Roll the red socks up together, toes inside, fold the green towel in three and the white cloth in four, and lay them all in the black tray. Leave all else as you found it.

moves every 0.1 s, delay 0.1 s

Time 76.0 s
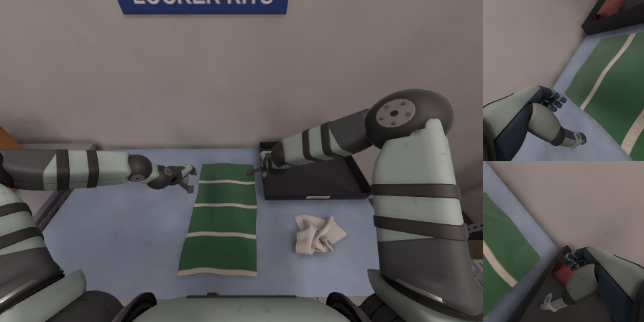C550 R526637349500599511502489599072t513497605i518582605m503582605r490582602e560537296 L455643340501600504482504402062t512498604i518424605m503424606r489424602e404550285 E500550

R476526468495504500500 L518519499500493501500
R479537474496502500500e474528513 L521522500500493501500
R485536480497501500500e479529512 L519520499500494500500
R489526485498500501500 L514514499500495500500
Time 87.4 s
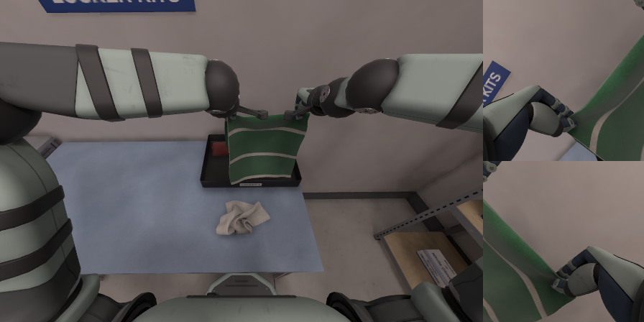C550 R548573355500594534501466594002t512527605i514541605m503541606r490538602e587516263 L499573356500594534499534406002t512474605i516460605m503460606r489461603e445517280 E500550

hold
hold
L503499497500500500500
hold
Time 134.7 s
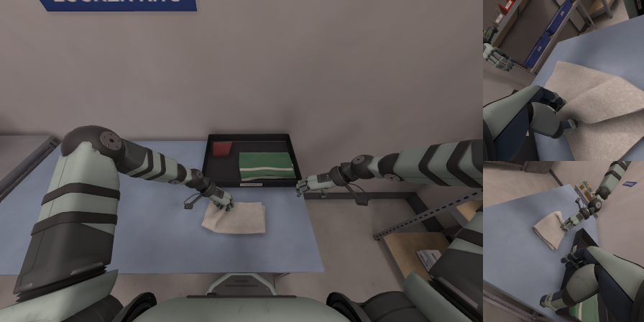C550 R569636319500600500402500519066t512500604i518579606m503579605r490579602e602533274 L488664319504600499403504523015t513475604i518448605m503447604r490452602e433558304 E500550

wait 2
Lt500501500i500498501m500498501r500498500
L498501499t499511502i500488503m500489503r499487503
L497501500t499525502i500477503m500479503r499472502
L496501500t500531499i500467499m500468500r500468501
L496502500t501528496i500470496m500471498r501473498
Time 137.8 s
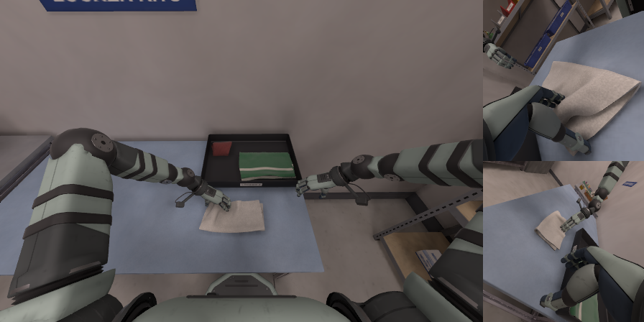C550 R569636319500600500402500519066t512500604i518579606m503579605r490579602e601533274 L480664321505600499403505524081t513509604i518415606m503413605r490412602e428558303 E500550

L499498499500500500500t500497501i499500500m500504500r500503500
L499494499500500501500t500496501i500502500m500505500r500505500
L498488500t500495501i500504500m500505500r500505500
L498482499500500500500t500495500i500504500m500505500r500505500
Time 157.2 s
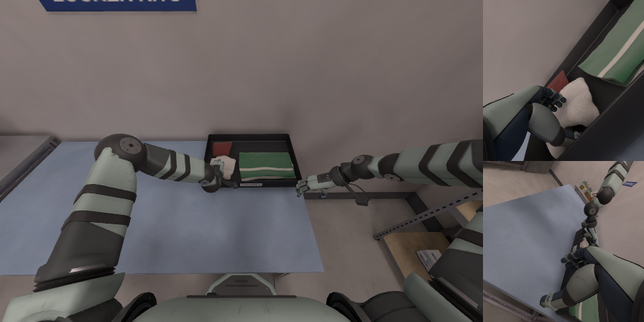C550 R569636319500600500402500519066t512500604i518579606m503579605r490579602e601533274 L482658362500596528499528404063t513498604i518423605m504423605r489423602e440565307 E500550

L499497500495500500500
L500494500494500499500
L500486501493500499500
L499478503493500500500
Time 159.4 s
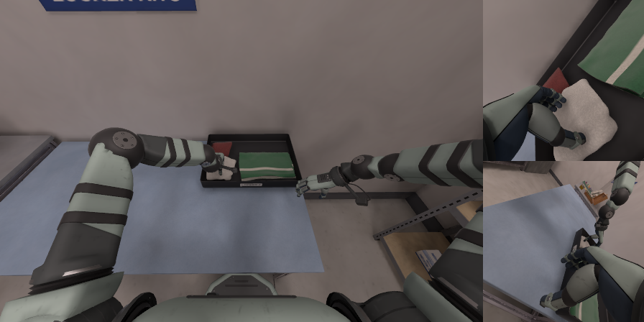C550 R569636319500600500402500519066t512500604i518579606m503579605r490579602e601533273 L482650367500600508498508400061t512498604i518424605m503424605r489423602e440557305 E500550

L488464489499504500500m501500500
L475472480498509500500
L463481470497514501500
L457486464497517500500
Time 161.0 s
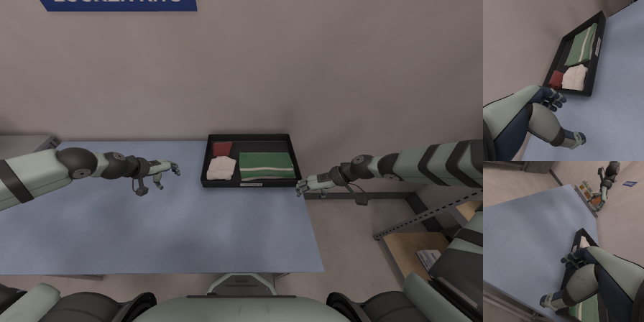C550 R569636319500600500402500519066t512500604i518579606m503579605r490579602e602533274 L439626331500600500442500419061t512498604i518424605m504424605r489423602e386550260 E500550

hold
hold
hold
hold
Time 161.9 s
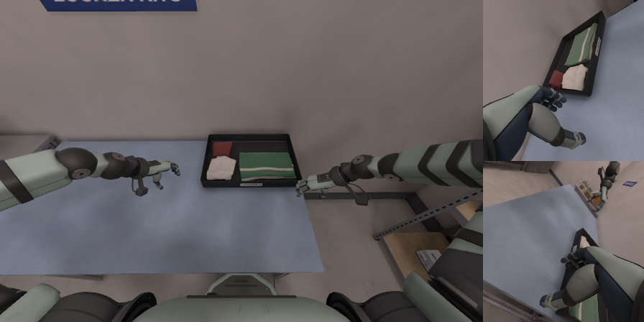C550 R569636319501600500402500519066t512500604i518579606m503579605r490579602e602533274 L439626331500600500442500419061t512498604i518424605m504424605r489423602e386550260 E500550

done
